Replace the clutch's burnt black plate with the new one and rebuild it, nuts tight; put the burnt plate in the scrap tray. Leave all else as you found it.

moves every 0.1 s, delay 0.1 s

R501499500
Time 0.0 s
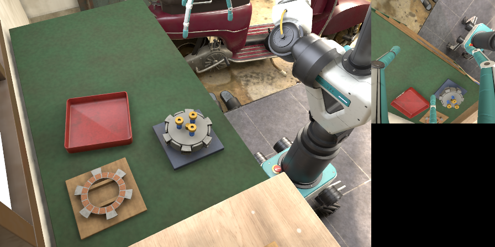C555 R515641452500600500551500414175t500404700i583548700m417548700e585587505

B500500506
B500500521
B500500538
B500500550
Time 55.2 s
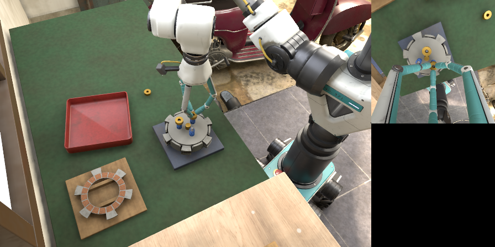C555 R508669379501600500546500589012t500487700i510506699m489506699e517593468

hold
hold
R504499500t500499500i501500500m499500500
R505499501t500494500i506503500m494503500
R505498501t500488500i511506500m489506500
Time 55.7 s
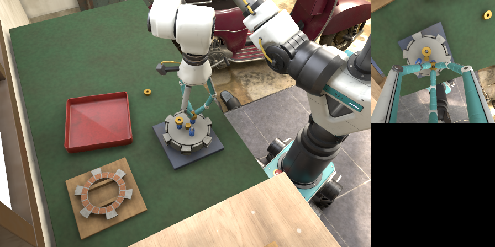C555 R508669380501600500546500589013t500487700i511506699m489506699e517593468

Rt500487500i512507500m488507500
hold
Rt500500499i501500500m500501500
Rt500503500i498499500m502499500
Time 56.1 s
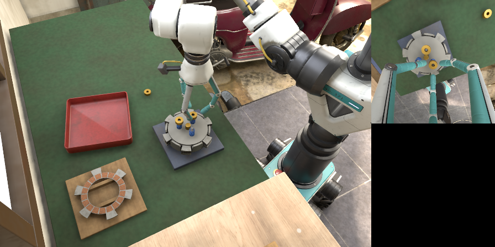C555 R509669380501600500546500589041t500473700i523513699m476513700e517593469

hold
hold
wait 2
R501503499
R500508499500499501500
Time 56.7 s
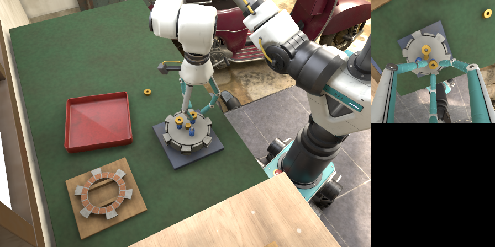C555 R509669380501600500546500589035t500476700i521512699m479512699e517593468

R500511499
R500511500
R501507500500499500500
hold
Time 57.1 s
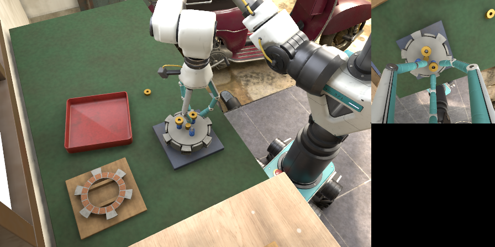C555 R509673380500600500545500589035t500476700i521512699m479512699e516594468

hold
Rt500504500i498499500m502499500
R501499500t500506500i496498500m504497500
Rt500506500
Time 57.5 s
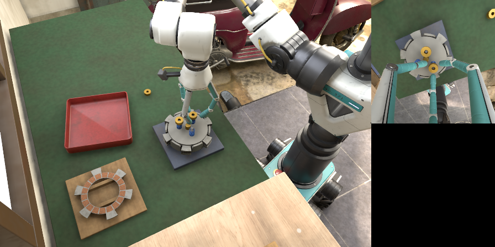C555 R509674380500600500545500589032t500478700i520512699m480512699e516594468

Rt500506500i496498500m504498500
Rt500506500i496498500m504498500
Rt500501499i496498500m504498500
R502499500t500500499i496498500m504498500
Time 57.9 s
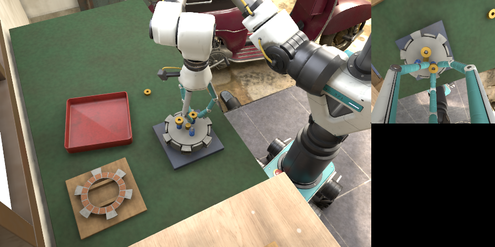C555 R508674380500600500545500589022t500484700i515509699m485509700e516594468

Rt500506498i496497498m504498498
Rt500514496i488493495m512493495
Rt500521493i479488491m521488491
Rt500522492i476486490m523486490
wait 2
R502498500500495500500t500520493m521485490
R502498500500489500500
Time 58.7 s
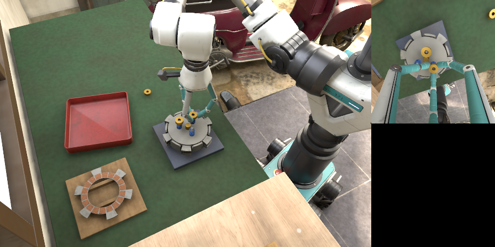C555 R509674379500600500545500590018t500486699i514508699m487508699e516594468

R501498500500483500500
R502498500500480500500
R502498500500475500500
R502498500500469500500i479484490m524488490
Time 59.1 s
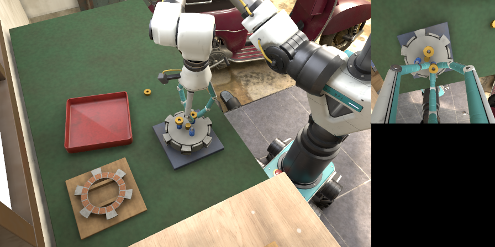C555 R508674380500600500526500597017t500486699i512510699m486506699e514596468

R502498501500457500500
R502498501500445500500i482481490m525492490
R502498501500437500500
R502498501500434500500
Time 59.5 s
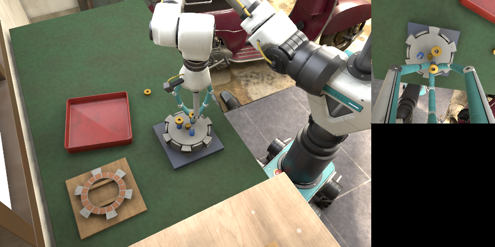C555 R509674380500600500474500596017t500486699i512510699m486506699e512600469

R501498500500434500500
R501498500500434500500
R501498500500434500500
R501498500500433500500
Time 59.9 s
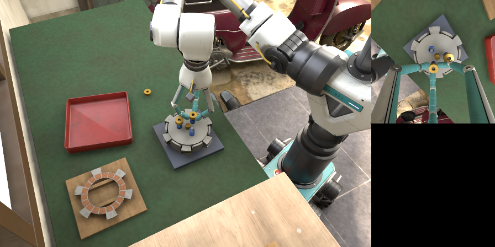C555 R509674380500600500413500550017t500486699i513509699m487507699e509604468

R500498500500433500500i479482490
R500498500500433500500e492515500
R501498500500433500500
R501498499500434500500
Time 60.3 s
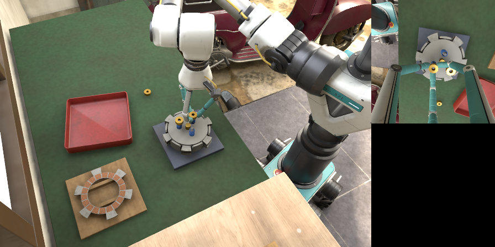C555 R509674380500600501404500473017t500486699i514508699m487507699e507608468

R501498499500434500500
R501498499500437500500t500515495i484486492m518493493
R501498499500454500500t500505498i495495498m506497498
R501498499500478500500t500499500i501500500m499500500
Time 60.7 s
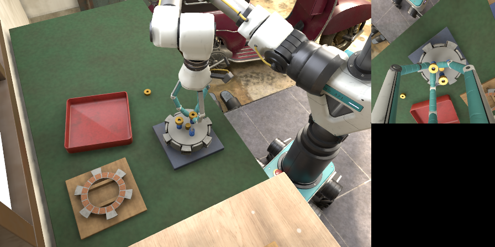C555 R508674380500600500442500418017t500486699i514508699m487507699e506610468

R502496499500515500500t500499500i501501500m499501500
R502493500500546500500m500501500e502499502
R502491500500565500500t500500499m500501500e504495502
R502491500500573500500t500497500i503502500m497502500e504495502
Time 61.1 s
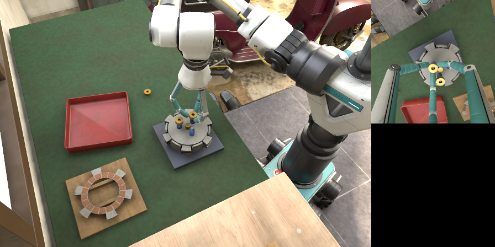C555 R508672380500600500433500426022t500483700i516509699m485508699e506609468

R502493500500575500500t500494500i504502500m495503500
R501496500500576501500m496502500
R501498500500575501500t500497500
R501499500500575500500
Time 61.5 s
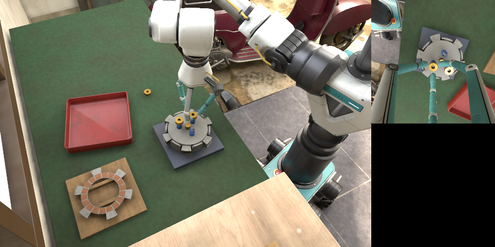C555 R508671380500600500400500505032t500477699i519511699m481511699e509605468

R502499500500575500500m500501500
R502499500500576500500
R502499500500576501500e508489501
R502498500500576501500
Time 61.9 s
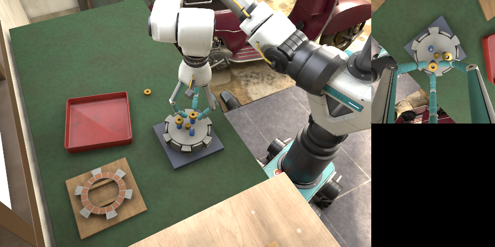C555 R508671380500600500441500581032t500477699i520511699m481511699e512600469

R501498500500576500500
R501499500500575500500
R501499499500575500500
R502499500500575501500
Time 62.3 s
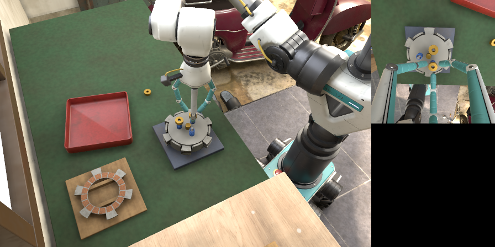C555 R508671380500600500527500596033t500477699i520511699m481512699e516593468

R501498500500576501500
R502498500500576500500
R501498499500576500500
R501499499500576500500t500502500i499499500m501499500
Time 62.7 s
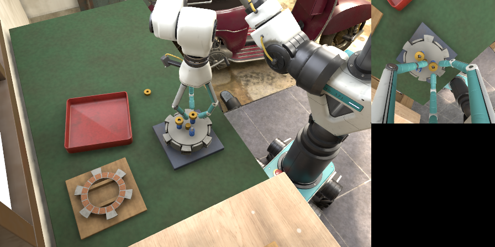C555 R508671380500600500587500549033t500477699i520511699m481512699e522586467

R501500500500575501500t500504499i495497499m505497499e522475491
R501501500500575501500t500502500i499499500m501499500e510489495
R501503500500575500500t500505499i494496499m506496499e504496497
R501505500500576500500t500499501i501501501m498501501e500499497
